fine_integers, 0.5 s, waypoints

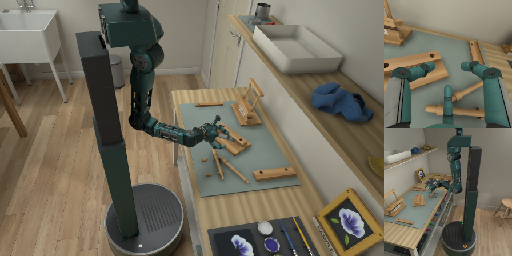R 446 -129 130, 86 -21 -47, -37 -89 -27, 62, tips 0 -39 152, 34 19 153, -35 20 152. Base. Camera -144 -913 1035, 33 68 -66, 92 -39 6
44623,-12919,12964,-25640,7238,-15953,6202,0,-3900,15234,3362,1941,15266,-3473,2005,15223,0,0,0

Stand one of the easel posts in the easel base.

38658,-16629,11740,-27661,9680,-9671,6166,0,-3908,15231,3394,1909,15260,-3380,1929,15211,1,0,3
